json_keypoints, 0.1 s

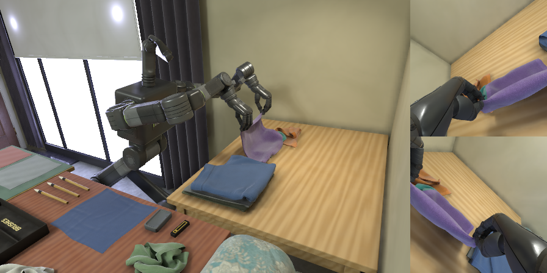R 506 60 940, -7 0 -100, 100 2 -7, 0, tips 15 50 120, 23 58 126, 3 56 124, -12 50 121, -28 52 109. L 524 289 941, -6 0 -100, -100 -2 6, 0, tips 17 -47 121, 23 -59 127, 4 -52 124, -12 -49 122, -27 -50 109. Base. Camera 916 -1047 1413, -44 81 -40, 89 45 -7
{"right": {"points": [514.5, 60.3, 1060.1, 495.7, 59.9, 941.2, 515.7, 60.4, 939.7], "thumb": [14.7, 49.6, 119.9], "index": [23.1, 57.8, 125.8], "middle": [3.1, 55.7, 124.4], "ring": [-12.3, 50.5, 121.4], "little": [-27.7, 52.1, 109.4]}, "left": {"points": [532.2, 289.3, 1060.6, 514.5, 288.5, 941.5, 534.4, 289.0, 940.2], "thumb": [16.8, -47.3, 121.3], "index": [22.6, -58.7, 126.7], "middle": [4.4, -52.4, 124.4], "ring": [-12.1, -48.7, 121.9], "little": [-27.4, -50.3, 109.3]}, "base": [0.0, 0.0, 0.000]}

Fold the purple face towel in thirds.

{"right": {"points": [499.3, 62.1, 1038.6, 478.6, 61.4, 920.0, 498.5, 61.9, 918.2], "thumb": [20.6, 77.9, 101.6], "index": [19.0, 33.2, 114.4], "middle": [4.3, 45.5, 119.1], "ring": [-12.3, 50.4, 121.4]}, "left": {"points": [517.9, 290.2, 1038.8, 497.4, 289.6, 920.2, 517.3, 290.1, 918.4], "thumb": [20.7, -79.0, 101.0], "index": [19.0, -31.5, 113.2], "middle": [5.0, -41.9, 119.0], "ring": [-12.1, -49.3, 121.9], "little": [-27.4, -50.9, 109.3]}, "base": [-0.1, 0.0, 0.000]}
